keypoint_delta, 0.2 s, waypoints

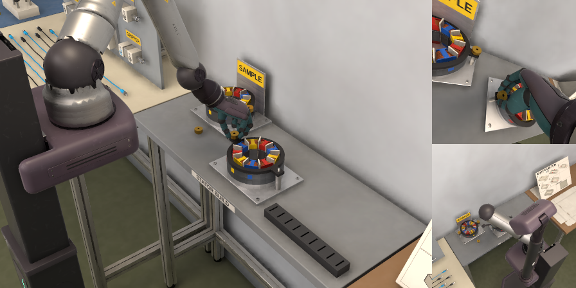R 30 871 1263, 0 100 0, 98 0 21, 16, tips 13 30 124, 24 61 125, 6 61 125, -10 43 56, -22 42 51. Base. Camera 1806, -1 58 81, 100 2 0

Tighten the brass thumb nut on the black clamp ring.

R500500500514499504486499495t506532486i497485494m500484493r500500500l500500500 B500500500
